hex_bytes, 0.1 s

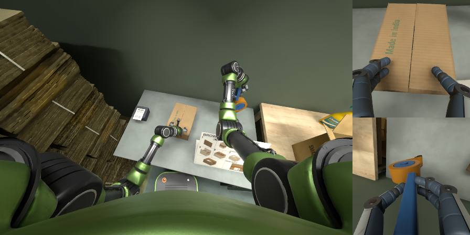R 427 628 548, 27 96 -5, -96 27 -4, 16, tips 0 -17 145, 12 15 146, -12 16 146. L 19 819 395, 15 76 63, 95 7 -31, 84, tips 0 50 145, 12 -49 147, -12 -52 146. Base. Head 0 60. Camera 963, 0 87 50, 100 0 0

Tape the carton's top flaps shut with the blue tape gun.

7208D38047C87D06DEFD7800800800800800800800800800800800800800800800575800800800800800800800800800800800800800800
